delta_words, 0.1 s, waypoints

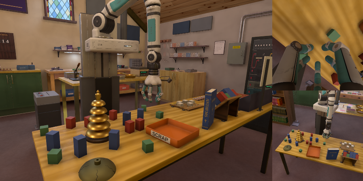R 103 241 973, 0 100 0, -84 0 -55, 46, tips 0 -32 147, 30 -10 147, 18 25 146, -18 25 147, -30 -9 146. Camera 1055, 0 19 98, 100 -2 0

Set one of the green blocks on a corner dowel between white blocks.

R left 47 up 2 near 27 tipaway 1 ccw 3 tipright 1 close 1t500500500i499501499m500500500r500500500l500501500
